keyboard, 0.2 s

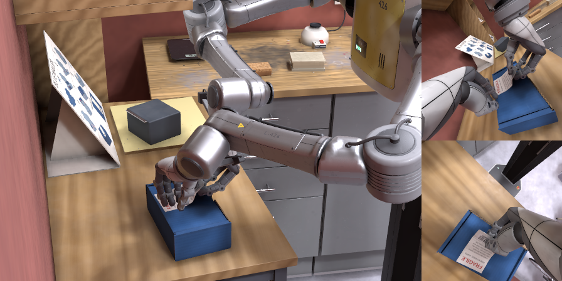R -36 814 1295, -66 71 -25, 67 70 25, 0, tips 17 43 134, 25 55 135, 6 56 134, -12 51 131. L -75 786 1186, -7 99 12, 50 14 -85, 4, tips 17 -40 134, 25 -61 135, 6 -61 135, -11 -61 131. Base. Camera 911, 0 47 88, 100 1 0

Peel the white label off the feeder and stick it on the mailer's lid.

L> a1 w1
